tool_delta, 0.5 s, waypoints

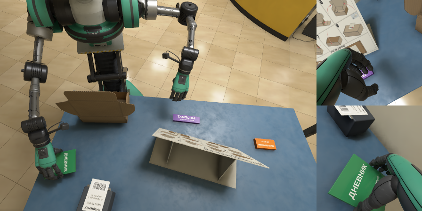R -408 799 172, 0 100 -2, 25 -2 -97, 96, tips 15 -13 123, 21 103 125, 4 102 125, -13 103 122, -28 98 106. L 105 705 508, -13 98 16, 13 -14 98, 32, tips 15 -24 124, 21 -71 125, 4 -71 125, -13 -71 122, -28 -73 109. Base. Camera 1631, 4 85 52, 100 -4 0

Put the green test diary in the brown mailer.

R431350448500501438490t499514504i500494502m500491501r500499500l501501500 L500500500500500500501t501500500m500500500r499501499l500499500
